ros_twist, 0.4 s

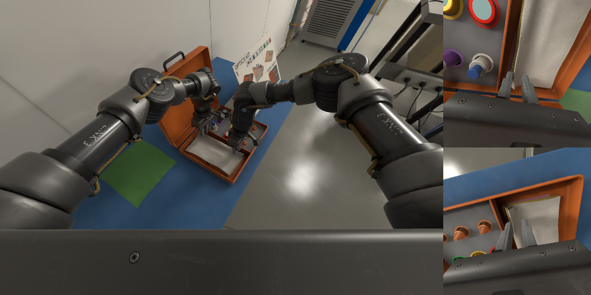R 516 -69 55, -8 5 -100, -84 54 9, 20. L 616 85 55, -8 5 -100, -84 54 9, 20. Base. Head 0 57. Camera 121 -1 693, 54 0 -84, 0 -100 0

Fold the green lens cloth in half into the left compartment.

right_twist: {linear: {x: -0.004, y: 0.003, z: 0.110}, angular: {x: -0.10, y: -0.15, z: 0.11}}
right_gripper: {position: 0.020}
left_twist: {linear: {x: -0.027, y: 0.005, z: 0.109}, angular: {x: -0.09, y: -0.15, z: 0.12}}
left_gripper: {position: 0.020}
cmd_vel: {linear: {x: 0.000, y: 0.000}, angular: {z: 0.000}}
head: {pan: 0.00, tilt: 0.00}
